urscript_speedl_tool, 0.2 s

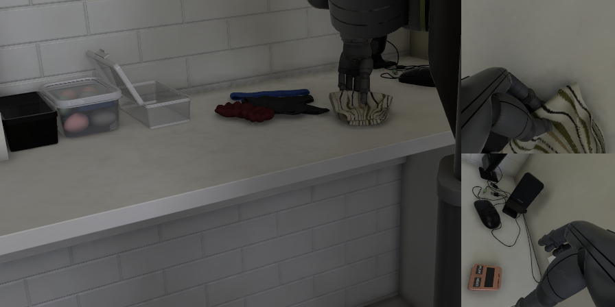R 479 125 1227, 0 100 0, 33 0 94, 81, tips 13 -10 103, 18 89 104, 3 90 105, -11 90 102, -24 88 86. L 242 346 1261, -8 82 -57, -9 -57 -81, 0, tips 12 -30 105, 19 -42 105, 3 -41 105, -10 -38 103, -24 -40 92. Camera 374, -2 33 94, 100 6 0

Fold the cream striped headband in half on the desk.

speedl(in_tool([0.000, 0.000, 0.000, 0.00, 0.00, 0.00]), a=5) # right
rq_move(0) # right
set_thumb([0.000, 0.000, 0.000]) # right
set_index([0.000, 0.000, 0.000]) # right
set_middle([0.000, 0.000, 0.000]) # right
set_ring([0.000, 0.000, 0.000]) # right
set_little([0.000, 0.000, 0.000]) # right
speedl(in_tool([0.000, -0.007, -0.004, -0.02, 0.00, 0.00]), a=5) # left
rq_move(255) # left
set_thumb([0.000, 0.000, 0.000]) # left
set_index([0.000, 0.000, 0.000]) # left
set_middle([0.000, 0.000, 0.000]) # left
set_ring([0.000, 0.000, 0.000]) # left
set_little([0.000, 0.000, 0.000]) # left
